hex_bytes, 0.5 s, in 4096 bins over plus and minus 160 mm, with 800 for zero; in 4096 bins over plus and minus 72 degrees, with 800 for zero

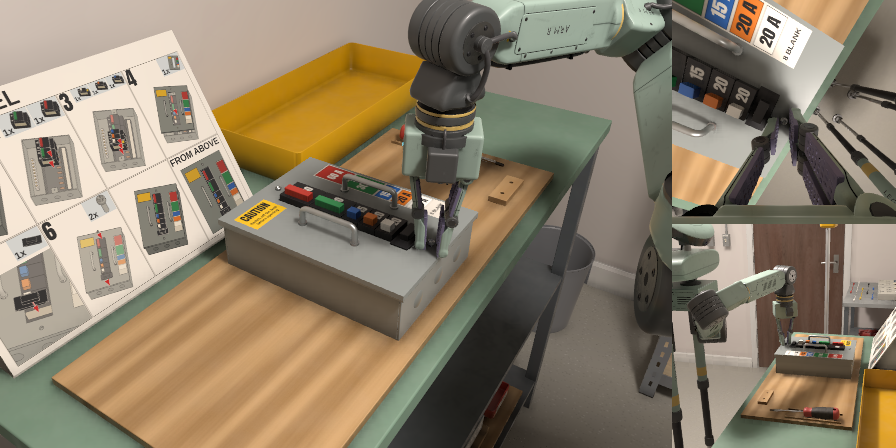R 118 442 626, 0 100 0, 99 0 -12, 13. Base. Camera 548, 0 56 83, 100 0 0

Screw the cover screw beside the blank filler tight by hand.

8088297AC8047FF449E3C800800800
